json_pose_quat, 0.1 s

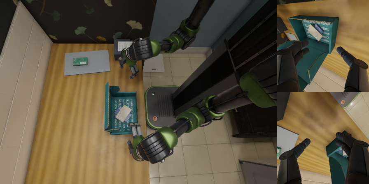R 431 -43 981, 8 12 -99, -69 72 3, 68, tips 0 -43 146, 12 42 147, -12 42 147. L 422 305 999, 27 -50 -82, 15 86 -48, 75, tips 0 47 145, 12 -45 146, -12 -45 146. Base. Camera 434 331 1675, -8 -33 -94, -100 5 7
{"right": {"position": [0.431, -0.043, 0.981], "rotation": [0.062, -0.371, 0.926, 0.040], "gripper": 0.068, "thumb": [0.000, -0.043, 0.146], "index": [0.012, 0.042, 0.147], "middle": [-0.012, 0.042, 0.147]}, "left": {"position": [0.422, 0.305, 0.999], "rotation": [0.152, 0.037, 0.954, -0.257], "gripper": 0.075, "thumb": [0.000, 0.047, 0.145], "index": [0.012, -0.045, 0.146], "middle": [-0.012, -0.045, 0.146]}, "base": [0.000, 0.000, 0.000]}

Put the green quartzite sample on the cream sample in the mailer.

{"right": {"position": [0.482, -0.084, 0.982], "rotation": [0.060, -0.314, 0.947, 0.031], "gripper": 0.070, "thumb": [0.000, -0.045, 0.146], "index": [0.012, 0.043, 0.147], "middle": [-0.012, 0.043, 0.147]}, "left": {"position": [0.423, 0.305, 0.999], "rotation": [0.151, 0.037, 0.954, -0.257], "index": [0.012, -0.046, 0.146]}}
